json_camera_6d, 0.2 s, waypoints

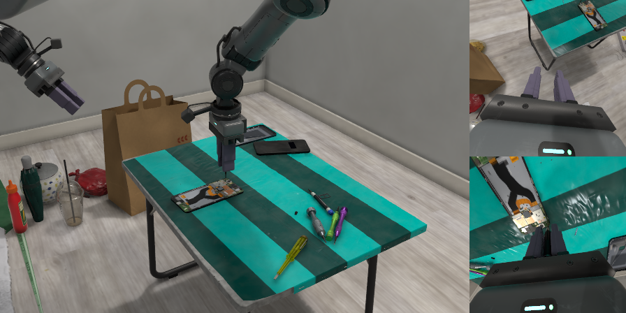R -21 16 1225, -1 88 47, -40 -43 81, 17. L -404 -130 1306, 69 66 29, -7 47 -88, 29. Base. Camera 637, 0 -88 -47
{"right": {"position": [-0.021, 0.016, 1.225], "rotation": [-0.915, 0.186, -0.359, -0.404, -0.433, 0.806], "gripper": 0.017}, "left": {"position": [-0.404, -0.130, 1.306], "rotation": [0.719, -0.586, -0.373, -0.074, 0.469, -0.880], "gripper": 0.029}, "base": [0.000, 0.000, 0.000]}

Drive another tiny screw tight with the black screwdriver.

{"right": {"position": [-0.022, 0.021, 1.225], "rotation": [-0.811, 0.271, -0.519, -0.585, -0.385, 0.714], "gripper": 0.017}, "left": {"position": [-0.404, -0.129, 1.306], "rotation": [0.724, -0.584, -0.367, -0.073, 0.465, -0.883], "gripper": 0.029}, "base": [0.000, 0.000, 0.000]}
